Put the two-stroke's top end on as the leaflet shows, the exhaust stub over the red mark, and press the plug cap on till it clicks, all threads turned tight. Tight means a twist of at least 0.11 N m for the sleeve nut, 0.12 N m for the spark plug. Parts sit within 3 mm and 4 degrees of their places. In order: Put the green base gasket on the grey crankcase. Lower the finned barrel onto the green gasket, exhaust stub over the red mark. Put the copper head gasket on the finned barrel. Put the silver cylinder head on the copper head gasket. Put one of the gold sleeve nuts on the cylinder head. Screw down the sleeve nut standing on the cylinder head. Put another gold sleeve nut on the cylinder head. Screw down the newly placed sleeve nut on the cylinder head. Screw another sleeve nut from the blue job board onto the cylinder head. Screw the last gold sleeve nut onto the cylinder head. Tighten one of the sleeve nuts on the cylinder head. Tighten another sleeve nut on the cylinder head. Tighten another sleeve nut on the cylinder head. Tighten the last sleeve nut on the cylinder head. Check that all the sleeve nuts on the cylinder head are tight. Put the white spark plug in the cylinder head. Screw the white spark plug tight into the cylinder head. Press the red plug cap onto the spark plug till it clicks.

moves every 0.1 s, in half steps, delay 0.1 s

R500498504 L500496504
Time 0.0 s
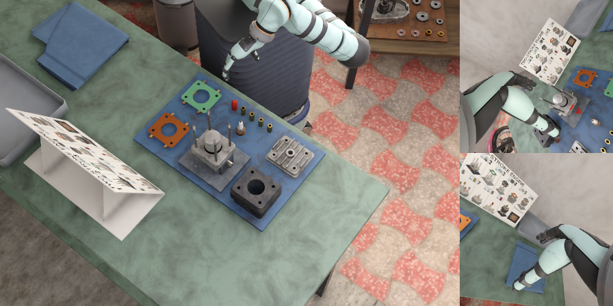C561 R427835579500600500416500446080t513490603i518589604m503590605e413793660 L500837501500600500584500554081t513510603i518411604m503410605e576840516

B499503502
B496512508
B493523516
B489533523
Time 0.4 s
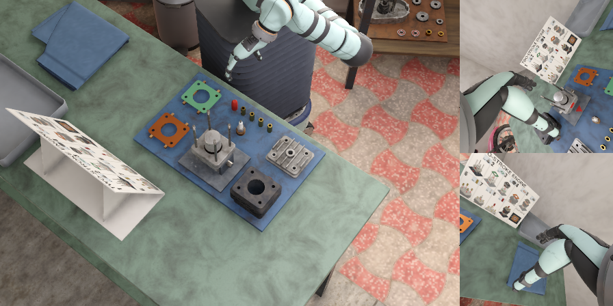C561 R429836577501600500417501444080t513490603i518589604m503590605e415793657 L504836500501600500583499556081t513510603i518411604m503410605e579840516

L516502490 B485543529
B483550535
B481555539
B479559541
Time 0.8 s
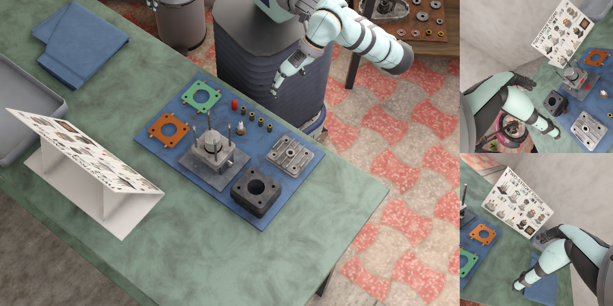C561 R458836552500600500424500435080t513490603i518589604m503590605e433793630 L541837484500600501576500565081t513510603i518411604m503410605e614841509

B479559541
L500496506 B480558541
B481555538
B483549534
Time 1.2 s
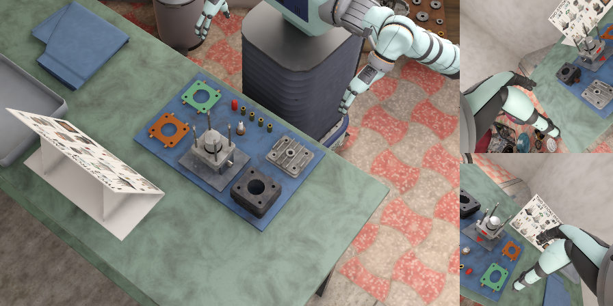C561 R487835532500600500431500427080t513490603i518589604m503590605e451793610 L577837473500600501569500573081t513510603i518411604m503410605e642840507

B486542529
B489533523
R492498506 B492522516
B496511508
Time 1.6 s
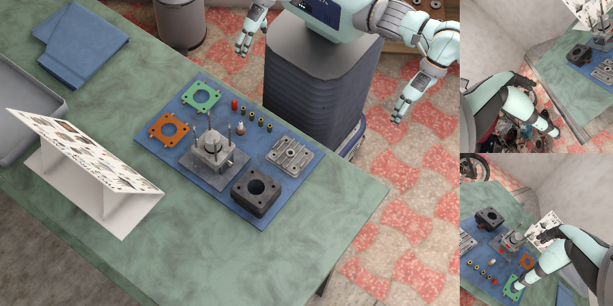C561 R512835518500600501438500422080t513490603i518589604m503590605e471793591 L607837468500600501562500578081t513510603i518411604m503410605e672840507

hold
hold
hold
hold
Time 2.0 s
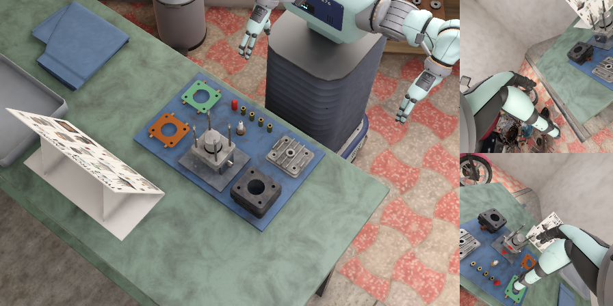C561 R511836519500600500438501421080t513490603i518589604m503590605e472793590 L606837468500600500562499579081t513510603i518411604m503410605e673840507

hold
hold
hold
hold
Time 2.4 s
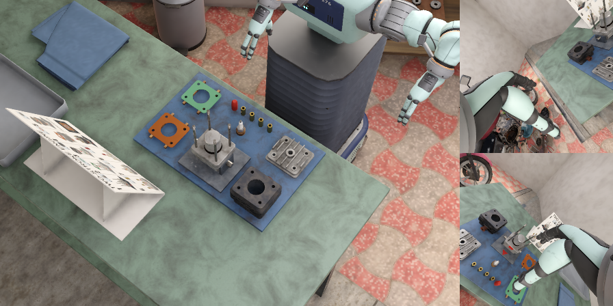C561 R512835518500600500438500421080t513490603i518589604m503590605e473793590 L608837468500600501562500579081t513510603i518411604m503410605e673841507

hold
hold
R502504502 L502504502
R500520500e502512498 L500520500e498522496
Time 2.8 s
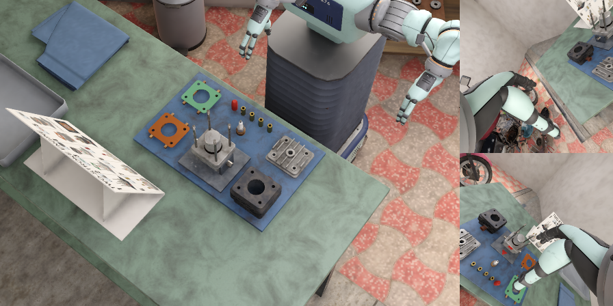C561 R511836518500600500438500421080t513490603i518589604m503590605e472793590 L607837468500600501562500579081t513510603i518411604m503410605e673840507

R498538500e500526498 L498536500e494540492
R496544500502500498500e498536496 L496542500502500500500e494550492
R496538502e498536496 L496538502e494548494
R500528506498500500500e498534498 L500528506e494544494
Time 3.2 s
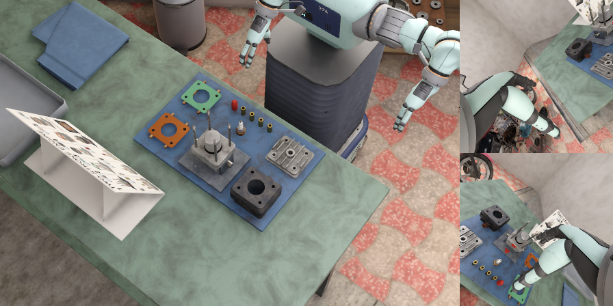C561 R511846517501600501438502421080t513490603i518589604m503590605e472800589 L606847467500600502562499579081t513510603i518411604m503410605e672851506

R504510510498500502500e502518502 L504510510498500500500e496526498
R506494510 L506496510
hold
hold
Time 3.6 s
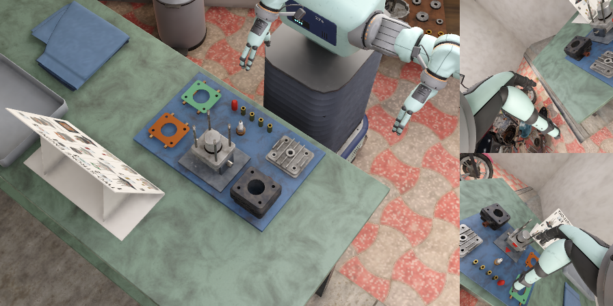C561 R512847518500600500438500421080t513490603i518589604m503590605e472802590 L607849468500600501562500579081t513510603i518411604m503410605e672854506

L498498502
hold
L496498500
L496500502500500502500
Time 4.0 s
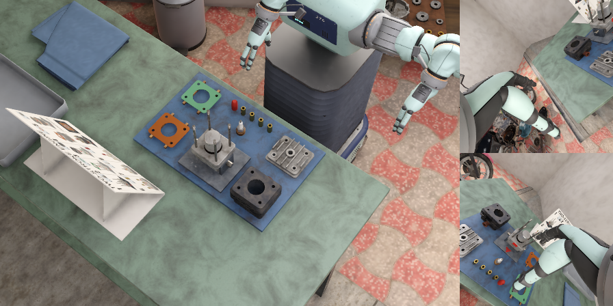C561 R512847518500600501438501421080t513490603i518589604m503590605e472802589 L607849468500600501562499579081t513510603i518411604m503410605e672854506

L492502500504500506500
L484504496508502510500e494512488
L476508492510502512500e490516482
L470512490512502514500e490518482
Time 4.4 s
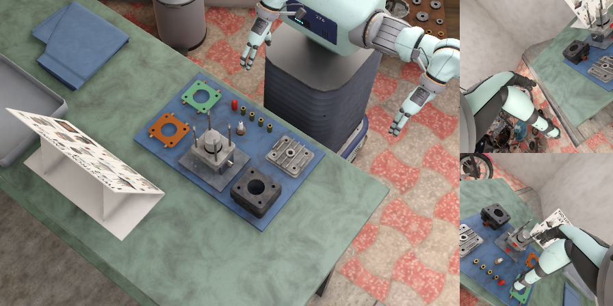C561 R512847518500600501438500421080t513490603i518589604m503590605e472802589 L604850467495600505563499578081t513510603i518411604m503410605e671855505

L462514488514502518500e486520478
L454514486516502520500e482520474
L448514484518504522500e478520470
L440514484518504522500e474516468
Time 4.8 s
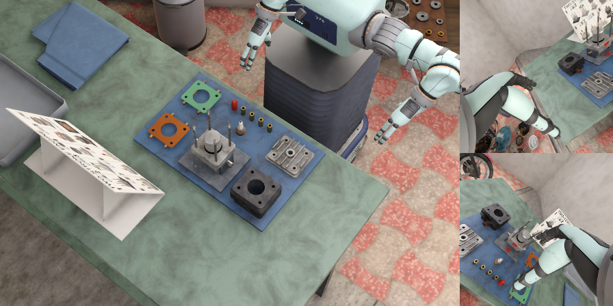C561 R512847518500600501438501421080t513490603i518589604m503590605e472802589 L594854464481597517564499577081t513510603i518411604m503410605e668859500

L432512484518504522500e470518464
L426510484518504522500e466514462
L422506482518504522500e464508462
Re500502498 L418506486518502520500e458508462
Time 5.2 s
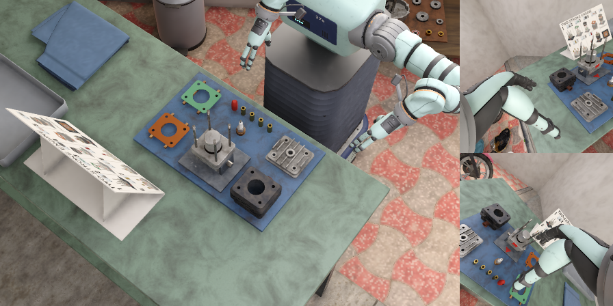C561 R512847518500600501438500421080t513490603i518589604m503590605e472802589 L578857459467589532567498574081t513510603i518411604m503410605e662862492

L416504488518502518500e454504462
L416498488514502516500e454494464
L418498488512500516500e456490468
L422496488510498514500e458484472
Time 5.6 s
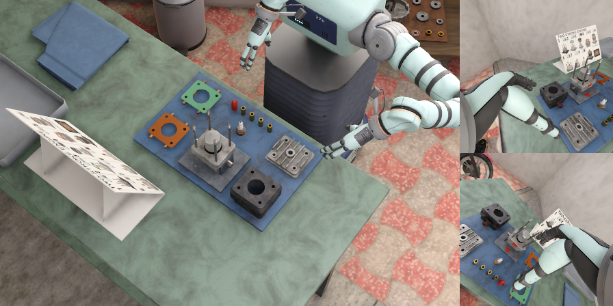C561 R512847518500600501438501421080t513490603i518589604m503590605e472802590 L560858456458579544569497573081t513510603i518411604m503410605e652861484

L428494490508496512500e460480476
L434492490506496510500e464478480
L442492490504496508500e464472482
Re498506496 L448492490502494506500e468474486
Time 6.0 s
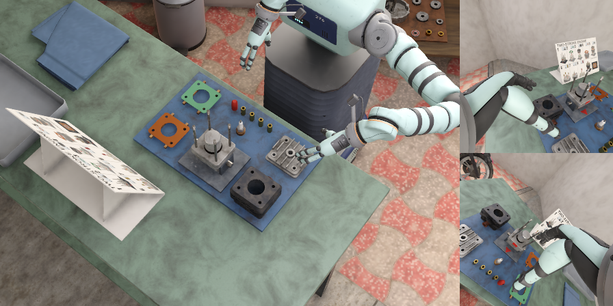C561 R512848518500600501438501421080t513490603i518589604m503590605e472802590 L544857453451573548568497574081t513510603i518411604m503410605e643856479

L456488490500492506500e474476488
Re500502496 L466490490500494504500e478476492
L474490490498494504500e480476496
L480492492498494504500e484486496
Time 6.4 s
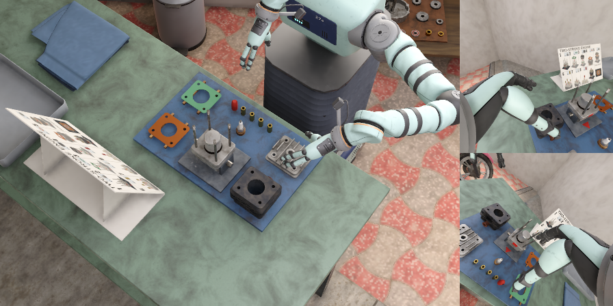C561 R512847518500600501438501421080t513490603i518589604m503590605e472802589 L535856450447571546564498576081t513510603i518411604m503410605e638850477

L484492496498496502500e488486498
L490494498
L496494500500498500500
L498498502500498500500
